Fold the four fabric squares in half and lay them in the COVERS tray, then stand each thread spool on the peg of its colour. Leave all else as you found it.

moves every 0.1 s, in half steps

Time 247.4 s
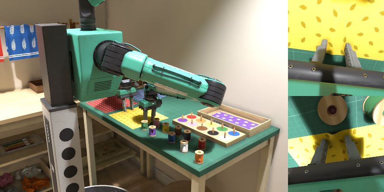C518 R500647594491599510419499441039e563584518 L473647638509599489419501442039e430579727

R498504500502500500494 L496506498500500502495
L496504498
hold
hold
R500504500500500498495 L496506498498500502494
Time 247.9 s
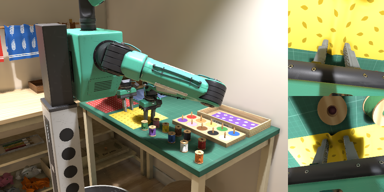C518 R500647594491599511419499441029e563584517 L473647638509599489419501442029e430579727

hold
R500504500 L496504498
hold
R500504500500500500494 L496504498500500502495
L496506498
hold
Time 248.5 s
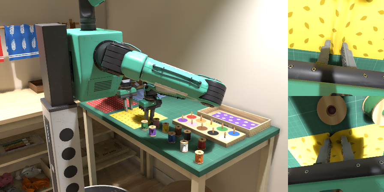C518 R500647594491599510419499441023e563584518 L473647638509599489419501442025e430579727

hold
R500504500500500500495 L496504498500500500494
hold
R500506500
L496506498498500502500
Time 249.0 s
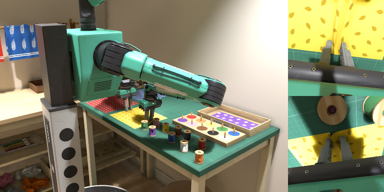C518 R500647594491599510419499441019e563584518 L473647638509599489419501442019e430580727

R500504500502500498494 L496506498498500502495
hold
L496504498
hold
R500506500500500500496 L496504498500500502495
